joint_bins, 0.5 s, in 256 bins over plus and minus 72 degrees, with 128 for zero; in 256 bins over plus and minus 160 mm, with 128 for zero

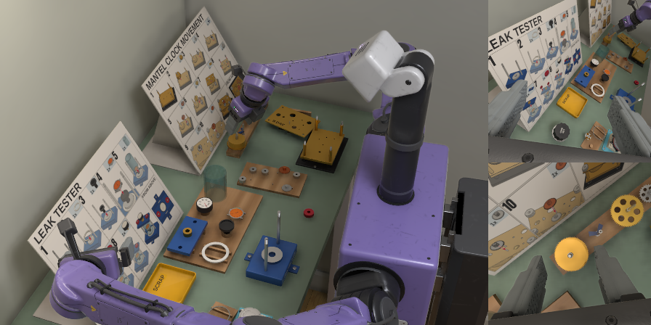R joints 63 92 106 105 47 76 32, 488 -534 98, 34 -23 -91, -56 -83 0, 56. L joints 146 50 28 91 23 -66 124, 563 193 343, 19 -85 -50, -94 -31 16, 94. Torso joints 786. Base. Camera 51 1129 1461, 19 -73 -66, -97 -24 0

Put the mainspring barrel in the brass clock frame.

126 123 124 121 128 121 131 62 128 128 128 128 128 128 128 255 128 128 128 128
